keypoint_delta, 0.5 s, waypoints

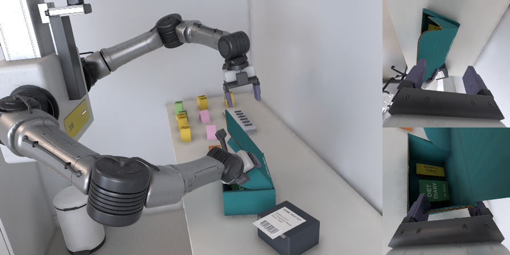R 108 511 883, 41 54 74, 82 -57 -4, 75. L 134 343 1032, 12 99 -6, 99 -12 10, 80. Base. Camera 657, -4 38 92, 100 10 0

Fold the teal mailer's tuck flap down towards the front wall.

R500500500507496499491507500 L516523450489507499487497528 B500500500
